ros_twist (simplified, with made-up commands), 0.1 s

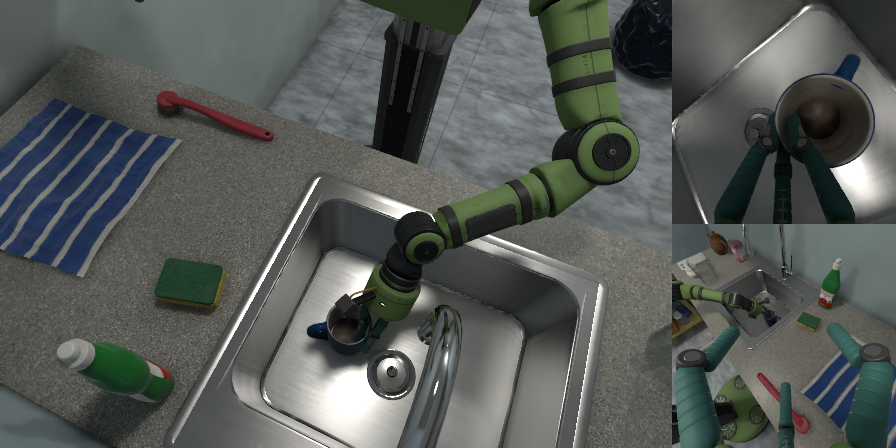R 446 -219 1246, 47 73 -50, 87 -31 39, 102. L 594 226 810, 58 -3 -81, -5 -100 0, 12. Camera 767 259 1572, -41 -23 -89, -50 87 1

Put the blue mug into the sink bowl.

right_twist: {linear: {x: 0.000, y: 0.000, z: 0.000}, angular: {x: 0.00, y: 0.00, z: 0.00}}
right_gripper: {position: 0.102}
left_twist: {linear: {x: -0.001, y: -0.001, z: -0.004}, angular: {x: 0.00, y: 0.00, z: 0.00}}
left_gripper: {position: 0.001}
